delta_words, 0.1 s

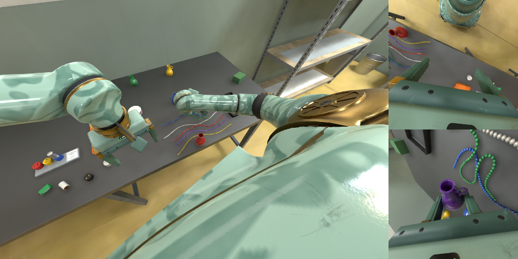R -2 501 515, 16 68 72, -33 72 -61, 47. L -169 350 162, 0 100 0, -78 0 -63, 110. Camera 576, 0 83 55, 100 0 0

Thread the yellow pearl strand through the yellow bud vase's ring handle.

R right 12 up 2 away 4 tipnear 2 ccw 4 tipright 9 close 10 L right 0
